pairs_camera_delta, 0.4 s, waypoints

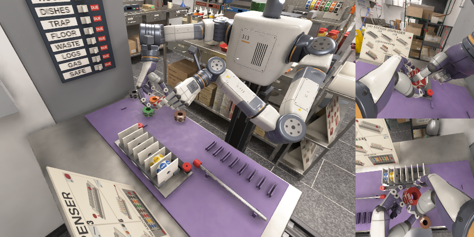R -69 -68 635, 56 79 25, -82 57 5, 51, tips 15 13 124, 24 79 125, 7 80 126, -10 42 56, -22 42 51. L -54 -62 633, -79 41 46, 26 -45 85, 46, tips 15 -5 125, 15 -88 125, 6 -43 74, -10 -40 66, -21 -39 59. Base. Camera 568, 4 -76 -65

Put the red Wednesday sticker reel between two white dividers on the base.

R: position x=+1 y=+2 z=+1 rotation rx=-0.1 ry=-0.1 rz=+0.0 grip=-14 thumb thumb_x=+1 thumb_y=+13 thumb_z=-2 index index_x=-1 index_y=-7 index_z=-1 middle middle_x=+0 middle_y=-8 middle_z=-1 ring ring_x=+1 ring_y=+0 ring_z=+0 little little_x=+1 little_y=+0 little_z=+1 | L: position x=+0 y=+0 z=+0 rotation rx=-0.7 ry=+1.0 rz=-0.4 grip=-3 thumb thumb_x=+0 thumb_y=-3 thumb_z=+0 index index_x=+0 index_y=+6 index_z=+0 middle middle_x=+0 middle_y=-1 middle_z=-1 ring ring_x=+0 ring_y=+0 ring_z=-1 little little_x=+0 little_y=+0 little_z=+0 | base forward=+0 left=+0 turn_left=+0.0
